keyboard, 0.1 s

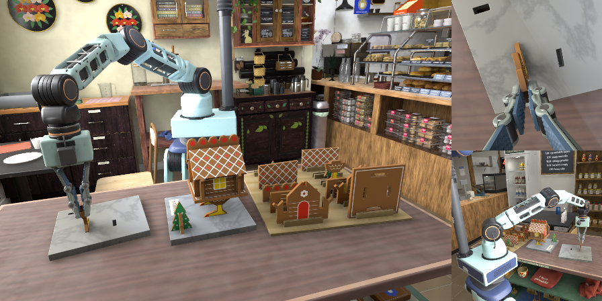R -360 340 630, 0 100 0, 92 0 39, 7. Base. Camera 427, -1 31 95, 100 4 0

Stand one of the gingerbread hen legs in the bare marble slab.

> f1 x1
